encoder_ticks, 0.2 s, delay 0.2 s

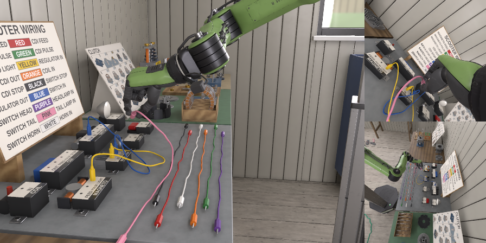R joints -17 64 112 -96 78, 354 -577 160, -17 -47 -87, 44 -82 36, 1, tips 13 35 125, 16 58 126, 6 45 65, -10 42 58. Torso joints 772. Base. Camera 986 -132 358, -86 -44 -28, -45 89 0
1855,2778,3319,954,2936,1,13,35,125,16,58,126,6,45,65,-10,42,58,772,0,0,2048

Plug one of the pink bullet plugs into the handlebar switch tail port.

1854,2778,3320,953,2936,0,15,45,122,18,48,123,6,45,65,-10,43,57,772,0,0,2048
